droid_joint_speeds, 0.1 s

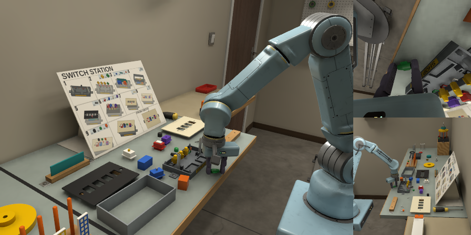R joints -48 21 -15 119 -5 48 63, 400 243 13, 0 0 -100, 74 67 0, 33. Torso joints 405. Camera 125 903 437, 49 -80 -34, -84 -54 5

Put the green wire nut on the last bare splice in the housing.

[0.00, -0.01, 0.00, 0.01, 0.00, -0.01, 0.01, 1.00, 0.000]
